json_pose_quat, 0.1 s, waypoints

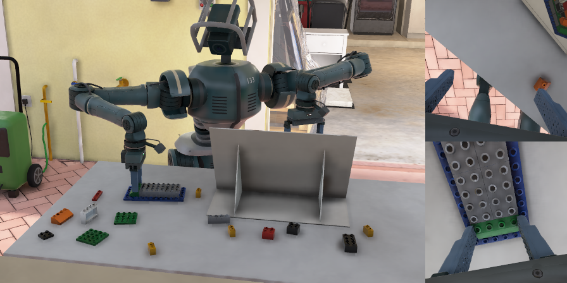R 303 -419 39, 0 -1 -100, 92 -39 0, 56. L 389 138 141, -1 -1 -100, 0 -100 1, 110. Base. Camera 1867 -756 737, -88 34 -33, 36 93 1
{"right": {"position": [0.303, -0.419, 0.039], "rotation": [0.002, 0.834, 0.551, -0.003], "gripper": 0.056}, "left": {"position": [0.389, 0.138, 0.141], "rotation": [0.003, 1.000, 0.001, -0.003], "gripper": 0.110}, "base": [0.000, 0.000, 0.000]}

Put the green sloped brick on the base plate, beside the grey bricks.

{"right": {"position": [0.303, -0.419, 0.037], "rotation": [0.000, 0.835, 0.550, -0.003], "gripper": 0.065}, "left": {"position": [0.388, 0.138, 0.140], "rotation": [0.000, 1.000, 0.001, 0.000]}}
